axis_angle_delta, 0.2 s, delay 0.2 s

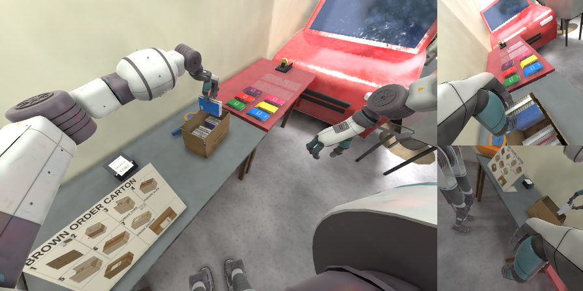R 348 -529 271, -7 -24 -97, 36 90 -25, 37, tips 21 29 153, 29 86 154, 6 86 154. L 803 -148 301, -5 4 -100, -68 73 6, 25, tips 22 -38 152, 30 -82 154, 6 -83 154. Base. Head -14 52. Camera 119 -19 769, 60 -15 -78, -25 -97 0

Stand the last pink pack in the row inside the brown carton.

right position: 0.0 0.0 0.0; gripper: 3.7; thumb: 0.0 0.0 0.0; index: 0.0 0.0 0.0; middle: 0.0 0.0 0.0
left position: -0.2 0.0 -3.0; rotation: -0.98 0.20 0.03 0.5; gripper: 1.0; thumb: 0.1 -1.8 -0.5; index: 0.0 1.2 -0.3; middle: 0.0 0.7 -0.2
head: -0.1 0.0
